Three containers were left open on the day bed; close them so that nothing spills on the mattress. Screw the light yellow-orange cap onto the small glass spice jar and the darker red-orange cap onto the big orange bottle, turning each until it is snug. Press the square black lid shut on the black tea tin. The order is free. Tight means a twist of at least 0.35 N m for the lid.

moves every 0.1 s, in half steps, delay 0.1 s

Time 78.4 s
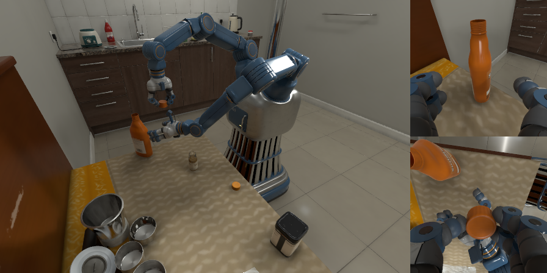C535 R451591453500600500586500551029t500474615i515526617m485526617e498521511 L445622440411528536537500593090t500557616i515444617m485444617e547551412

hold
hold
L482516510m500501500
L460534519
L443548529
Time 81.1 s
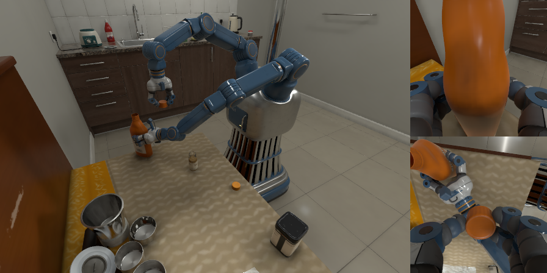C535 R451591453500600500586500551030t500474616i515526617m484526617e498521511 L418638452411528536537500593056t500540616i515461617m485462617e529578440

Lt500484495i500514496m500514496
hold
Li500514497
Lm500514497
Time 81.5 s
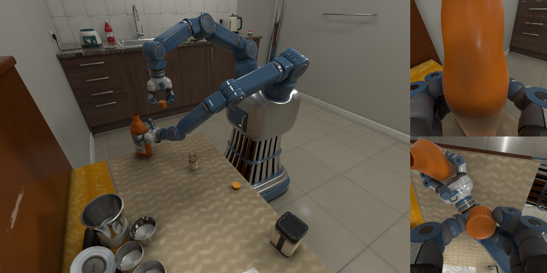C535 R451591453500600500586500551030t500474616i515526617m484526617e498521511 L418638452411528536538500593053t500538615i515462617m485463617e529578440

hold
hold
hold
L502496498
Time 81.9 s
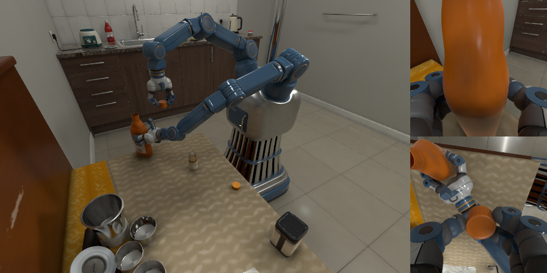C535 R451591453500600500586500551030t500474616i515526617m484526617e498521511 L418638452411528536538500593053t500538615i515462617m485463617e529578440

hold
hold
hold
L514484500
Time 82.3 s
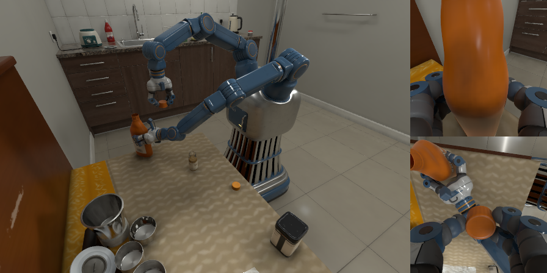C535 R451591453500600500586500551030t500474616i515526617m484526617e498521511 L418638452411528536537500593053t500538615i514462617m484463617e529577439

L532472499
L558472499
L584482502i503515496m503513497
L598488502e550456425
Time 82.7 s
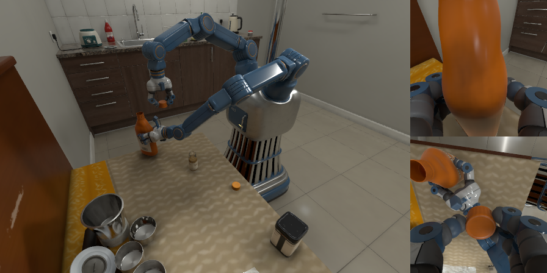C535 R450591453501600500586500551030t500474616i515526617m484526617e498521511 L428635452411528536537500593053t500538615i513462617m483463617e533570429

L598488500
L588494502
R502500500 L572504502
R504508488 L542514501
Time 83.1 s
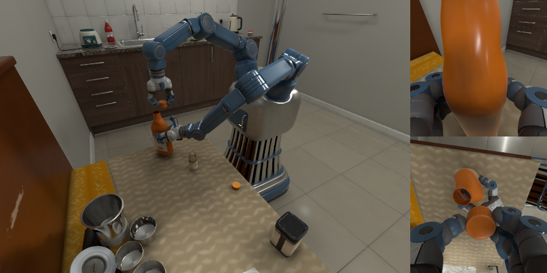C535 R451591453500600500586500551030t500474616i515526617m484526617e498521511 L448635452411529536537500593053t500538615i514462617m483463617e544562416

R507516476 L516520502
R507518472500498502500 L504512502
R507514476
R504508486 L502502500
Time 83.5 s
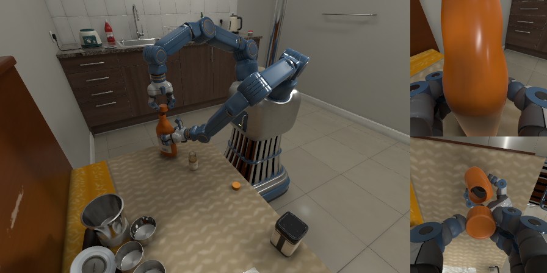C535 R452595448500600500585500552030t500474616i515526617m484526617e499525508 L452638452411528536537500593053t500538615i514462617m484463617e546563414

R500502496498500500500
R500498500
hold
hold
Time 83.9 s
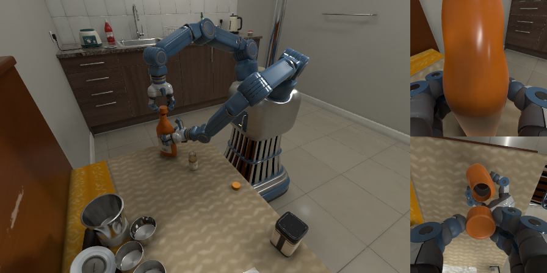C535 R452595446500600499585501552030t500474616i515526617m484526617e499526507 L452638452411528536538500593053t500538615i515463617m485463617e546563414

hold
R492504516502500500500
R483510530502500498500
R483518532502500498500
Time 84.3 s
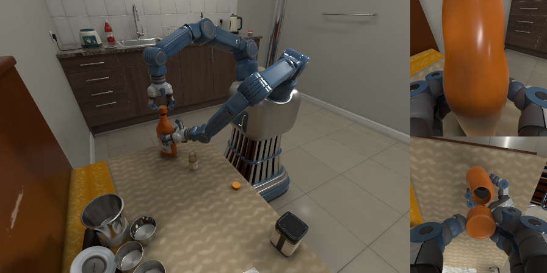C535 R451596449500600500585500552030t500474616i515526617m484526617e499526507 L452638452411528536538500593053t500538615i515463617m485463617e546563414

R487522526
R492522514502500500500
R496518506
R500510502
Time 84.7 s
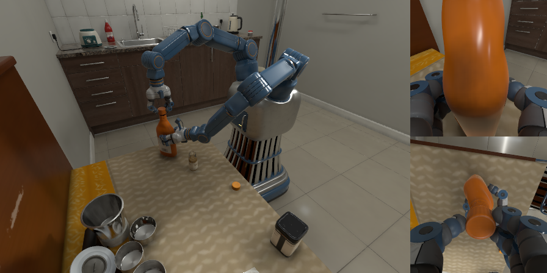C535 R448601453501600501585499552030t500474616i515526617m484526617e496527510 L452638452411528536537500593053t500538615i515463617m485463617e546563414

Rt500508497i500493497m502494498
R502500500
Lt500485496i500514496m500514496
hold
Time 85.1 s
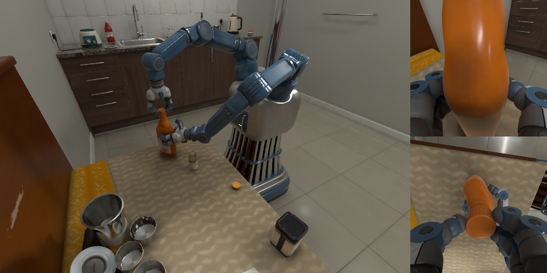C535 R448602453501600501585499552029t500474616i516526617m485526617e496528510 L452638452411528536537500593053t500538615i516463617m485463617e546563414

hold
hold
hold
hold
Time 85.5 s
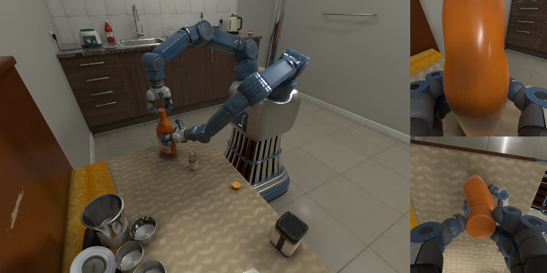C535 R448602453501600502585499552029t500474616i516526617m485526617e496528509 L452638452411528536537500593053t500539615i515463617m485463617e546563414

R502500502
R502502502
R500504502
R500506500
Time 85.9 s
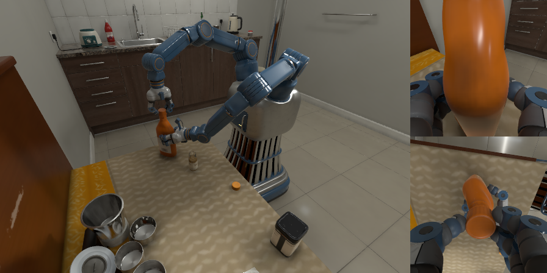C535 R448602453501600501585499552029t500474616i516526617m485526617e496528510 L452638452411528536537500593053t500539615i516463617m485463617e546563414

hold
hold
hold
R502504500t500512495i498490496m501490496
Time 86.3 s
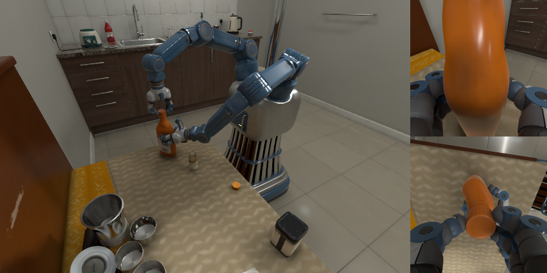C535 R448603453501600501585499552029t500474616i516526617m485526617e496529509 L452638452411528536537500593053t500539615i516463617m485463617e546563414

R502510500t500514493i498488495m501488495
R500512502t500514493
R500512502t500514493i498487495
R500512500m501487495
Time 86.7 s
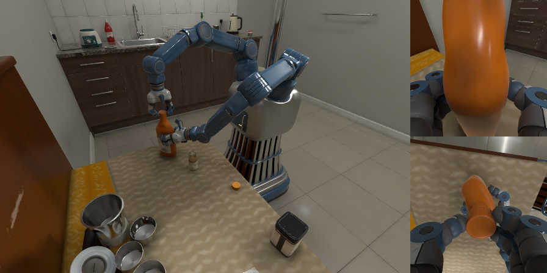C535 R448605453501600502585499552028t500475615i516526617m485526617e496529509 L452638452411528536537500593053t500539615i516463617m485463617e546563414

R500510500
hold
hold
R502504500500512500500
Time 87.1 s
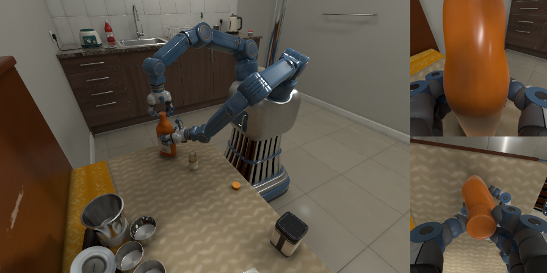C535 R448607453501600501585499552028t500475615i517525617m484525617e495530509 L452638452411528536537500593053t500539615i516463617m486463617e546563414

R502506502500534500500i496488494m503488495
R500506502500560500500
R500506502502582500500
R502508504502594502500
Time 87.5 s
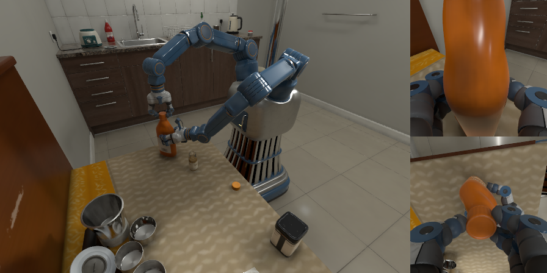C535 R448607453501600501598499521028t500475615i517525617m484525617e496530509 L452638452411528536538500593053t500539615i516463617m486463617e546564414

R502508504502598502500 Li499514496m499514496
R502506504502600502500
R502508504502600502500
R504508504500600500500i495488495m504489495
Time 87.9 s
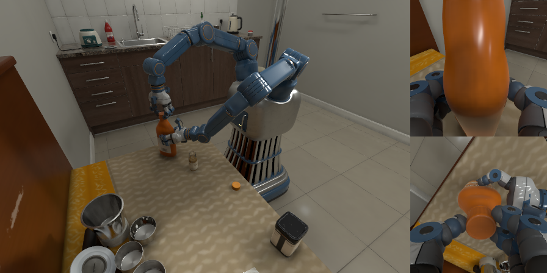C535 R448607454501600501586500450028t500475615i517525616m484525617e498529507 L452638452411528536538500593053t500539615i515463617m485463617e546564414

R504508504500600500500
R504508504502598502500
R506508502504598500500
R506510502502600500500
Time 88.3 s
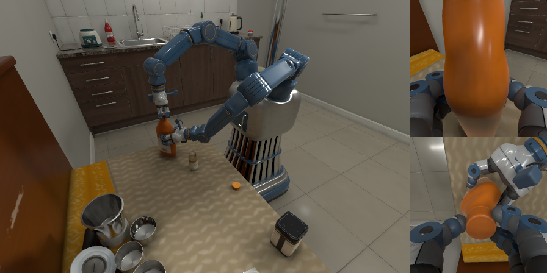C535 R448607454500600501529501404028t500475615i517525616m484525616e500527505 L452638452411528536538500593053t500539615i515463617m485463617e546564414

R506510500502600500500
R506510500502598500500
R506510500502598500500i494488495m505489496
R506510500502600500500
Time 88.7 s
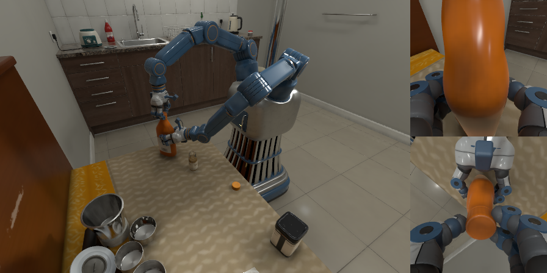C535 R449607454500600501456501410028t500475615i517525616m484525616e503526502 L452638452411528536538500593053t500539615i515463617m485463617e546564414

R506510498502600500500
R504512498502598500500
R504512498502598500500
R504512498502600498500
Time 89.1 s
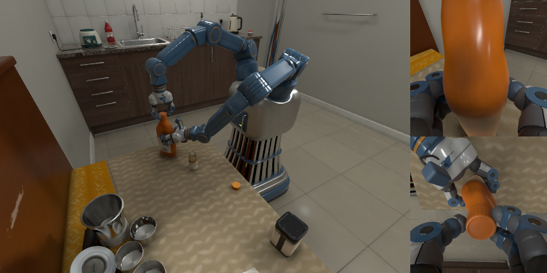C535 R449608454500600501407500464028t500475615i516525616m484525616e506526499 L452638453411528536538500593053t500539615i515463617m485463617e546564414

R504512498502600498500
R502510498502598500500i493488494
R504510496502598500500
R502510496500598500500
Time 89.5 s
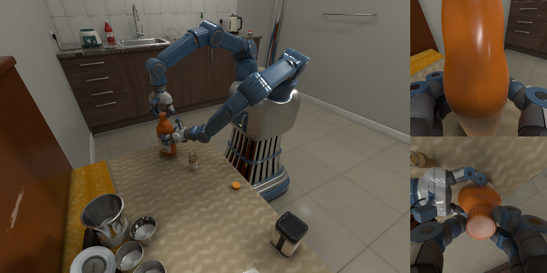C535 R449608453500600501407499537028t500475615i516525616m484525616e508527496 L452638453411528536538500593053t500539615i515463617m485463617e546564414

R500510498500598500500
R500510498500594498500
R500510498500586500500i490489495m504488495
R500510498500578500500m501487495
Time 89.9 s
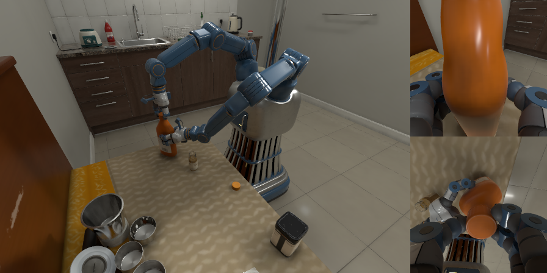C535 R449608453501600501453499588027t500475615i520524616m488526617e510529493 L452638452411528537538500592053t500538615i515462617m485463618e546564414

R498510500500566500500i486491496m499486495
R496508500500548500500
R498508502500526500500i483491496m496485495
hold
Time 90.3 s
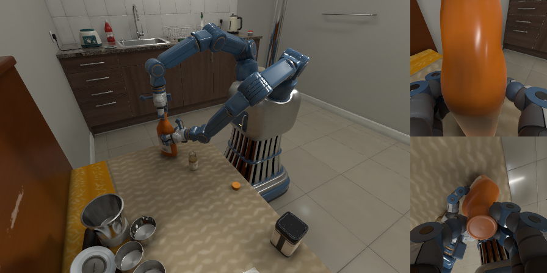C535 R449608453501600501491499600027t500475615i521521615m490528617e511531492 L452638452412528538539500592053t500538615i515462618m485462618e546563414

Ri483494497m497484494
Lt500486497m498515494
R498508500500512500500
R498508500500524500500
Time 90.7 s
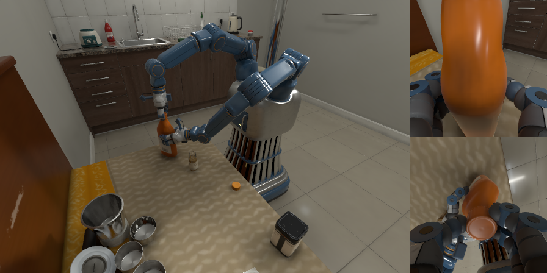C535 R449608453500600502493499600027t500475615i520521615m489528617e511531492 L453638452412528538539500592053t500538615i516462618m485462618e546563413

R500508502500526500500
R500508502500518500500
Rt501513493i482495496m497483493
R500508502
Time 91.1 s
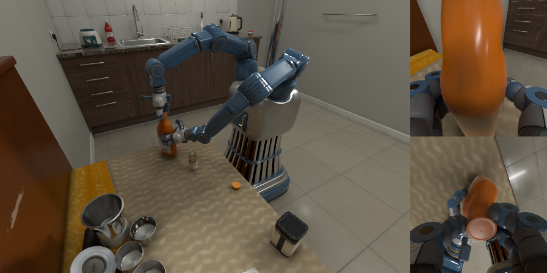C535 R449608452500600502504498600026t500475615i520520615m489528617e511531491 L453638452412528538539500592053t500538615i516462618m485462617e546563413

hold
R500500500500500500500t501513494i482496497m496482493 L500496500500500500500
hold
Rt501513494i482496497
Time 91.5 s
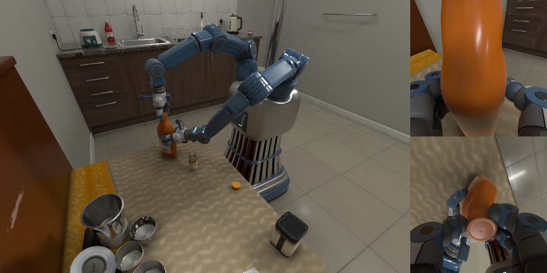C535 R449608452500600502501498600027t500475615i519521615m488528617e511531491 L453638452413528539541500591053t500538615i516462618m485462617e546563413

Rt501513494
R500498500500500500500t501513494 L502496500500500500500
Rt501513494
Rt501513494 L500496500
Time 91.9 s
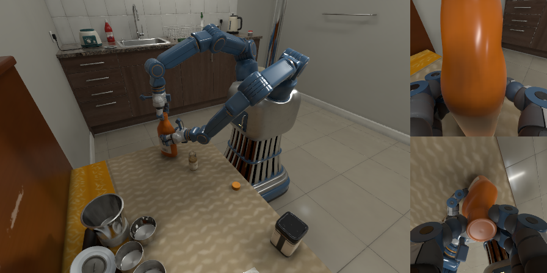C535 R449608452500600503499497600027t500475615i518521616m486528617e511532491 L453638452413528541543500590053t500538615i515462618m485462617e546563413

Rt502513494
Rt502513494
R502500500t501512495i489495497m499485494 L498500500t500489498i499513496m499514496
Rt501505498i496498499m500493498 Lt500495500i500506499m500506499
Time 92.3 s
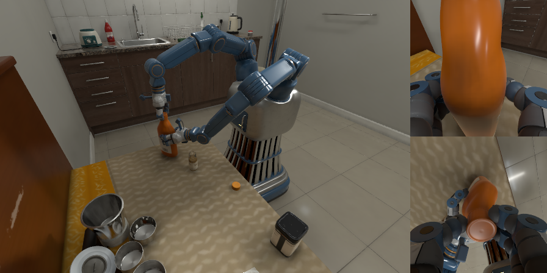C535 R449608452500600503499497600027t500475615i517521616m486528617e511532492 L453638452413528541543500590053t500538615i515462618m485462617e546562413

Rt500499500i500501500m500499500 Lt500501500i500499500m500499500
Rt500499500m500501500 Lt500501500m500499500
Rt500498500i498502500m499501500 Lt500502500i500499500m500498500
Rt500498499i498503500m499502499 Lt500502500i500498500m500498500
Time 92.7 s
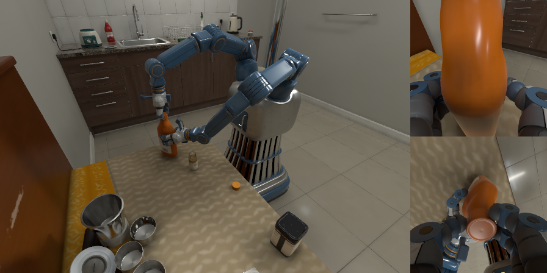C535 R449608452500600502500498600030t500473615i520522616m487530618e511531491 L453638452413528540542500591057t500540615i515460618m485460618e546563413

Rt500495500i498506501m499504500 Lt500504500i500495500m500496500
Rt500489500i497514501m499509500 Lt500511500i500489499m500490499
Rt500491501i497514501 Lt500516500i500488500m500488500
Ri498510501m499504500 Lt500513500
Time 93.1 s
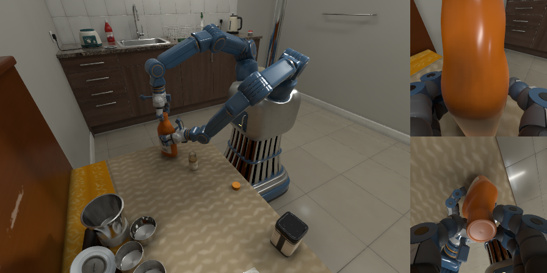C535 R449608452500600502501498600042t500467615i517529617m486535617e511531491 L453638452413528540541500591069t500546615i515454618m485455617e546563413

Rm499500500 Lt500507500
Lt500501501
hold
Lt500499500
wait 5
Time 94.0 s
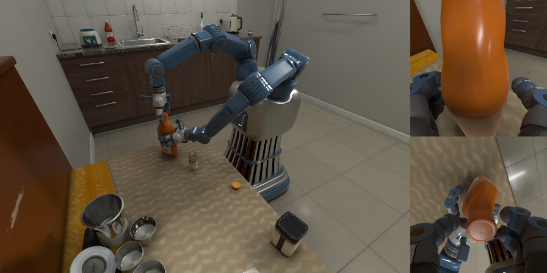C535 R449608452500600502501498600051t500463616i516536617m485536617e511531491 L453638452413528540541500591085t500554616i515447618m485447618e546563413

R500476502t500495500i499504500m500504500 L520492490502492502500
R498450500498500502500t500494500i499505500m500505500 L542482481
R488426492494500514500m500505500 L567470472500496500500
R472412481489500526500 L585462462502498496500
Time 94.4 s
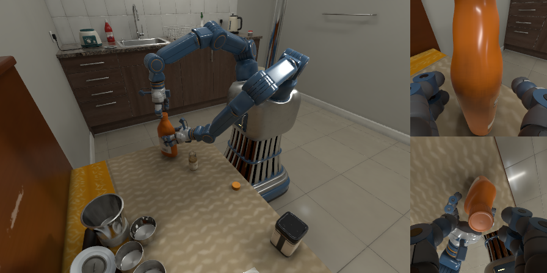C535 R448601452498600501501499600057t500459616i515539617m485539617e512529492 L459636449411527536538500593085t500554616i515447618m485447618e549561410

R459412471483498536500i500502500 L593458454510496484500
R453420463481498542500 L593458446519490470500
R451422463479498546500 L589460440529482453500
R455426463479498546500 L583464438537474439500e580400488
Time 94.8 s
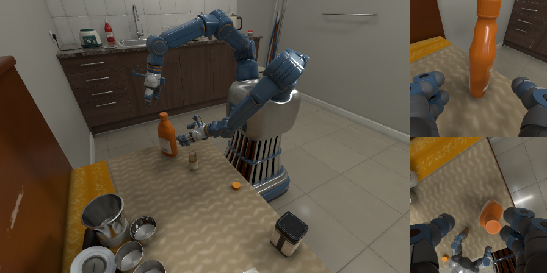C535 R439582445471595488499512599061t500457616i515541617m485541617e518518493 L480627439414538534530484594085t500554616i515447618m485447618e563544402

R467438471483498538500 L569476448531472445500
R477452477487498528500 L553488457523474457500
R478460479489498524500 L543492465521478462500e552474493
R480460480489498524500 L543492465519478464500e556486489
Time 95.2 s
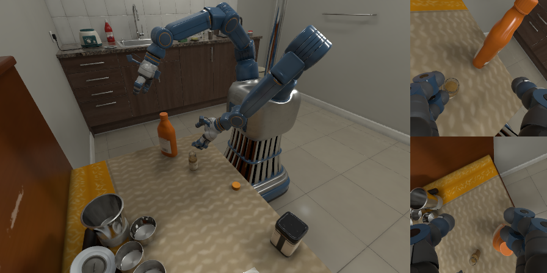C535 R432569439448582476492524597061t500457616i515541617m485541617e524512493 L494622428427561530500457590085t500554616i515447618m485447618e577527401

R485456478489498526500 L545498463515472466500e520462510
R484454480489498526500 L545504465515470464500
R482456482489498526500 L541506467515470464500
R483450476487496530500 L549512461515464460500
